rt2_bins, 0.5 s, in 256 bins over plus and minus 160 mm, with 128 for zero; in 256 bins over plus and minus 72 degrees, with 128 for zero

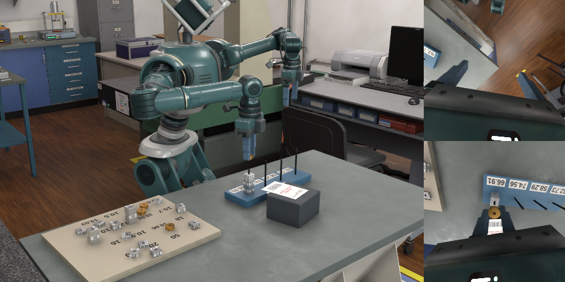R 397 -335 157, 0 0 -100, 7 100 0, 25. L 381 169 209, 0 0 -100, 0 100 0, 110. Base. Camera 879 -1665 678, -39 86 -32, 91 41 -1

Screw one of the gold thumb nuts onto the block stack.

0 128 128 103 128 128 128 208 128 128 128 128 128 128 0 128 128 128
